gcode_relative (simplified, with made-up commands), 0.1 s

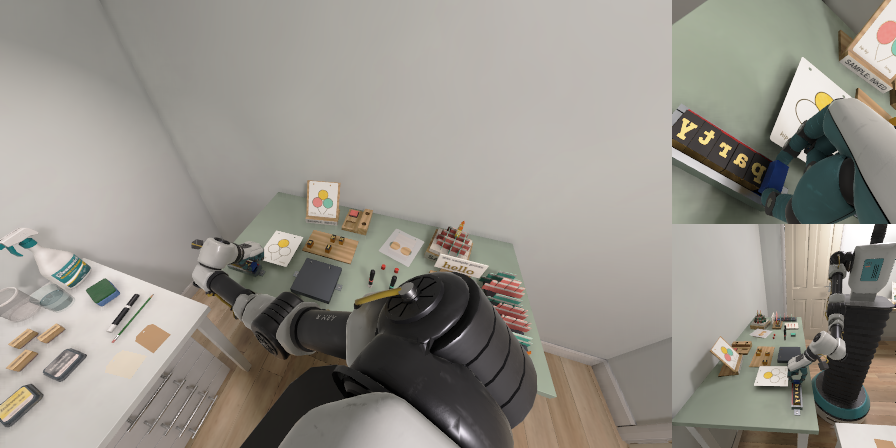R 592 -254 848, -1 1 -100, 33 -94 -1, 13, tips 15 28 124, 16 65 125, 7 45 63, -10 42 56, -22 42 51. Base. Head -51 44. Camera 46 -67 1531, 45 -56 -70, -78 -63 0

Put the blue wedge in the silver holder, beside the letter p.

G91 G1 X0.1 Y-0.1 Z-1.0 A-0.3 B-0.2 C0.5 S0.0
